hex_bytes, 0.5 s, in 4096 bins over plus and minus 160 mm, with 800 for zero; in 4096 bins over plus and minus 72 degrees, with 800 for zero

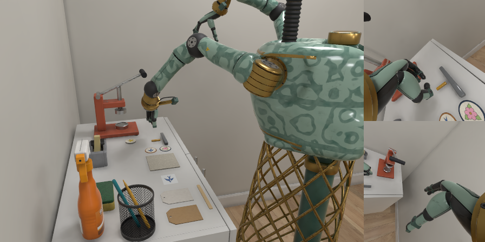R 96 106 1208, 0 100 0, -86 0 50, 81, tips 13 -10 103, 18 89 104, 3 90 105. L -111 416 1017, 4 100 2, 33 1 -95, 5, tips 14 -27 91, 15 -52 91, 6 -37 62. Camera 482, 0 36 93, 100 0 0

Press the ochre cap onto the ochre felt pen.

8087FE7FD8008008000008008008008008008008008008008087CB8F27E57C0874EF3800800800800800800800800800
